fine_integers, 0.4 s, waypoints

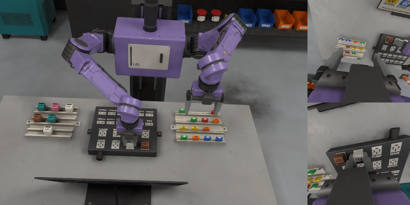R 570 -52 70, 0 0 -100, 2 -100 0, 28. L 547 204 258, 0 0 -100, 0 -100 0, 94. Base. Camera 1230 15 1030, -68 2 -74, -3 100 5
57022,-5239,6968,-31410,-294,-33,2777,54699,20364,25769,31412,6,15,9400,0,0,0

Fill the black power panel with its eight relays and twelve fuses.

57035,-5239,5387,-31422,-300,-14,14,54764,20334,25736,31416,5,6,9400,27,1,2
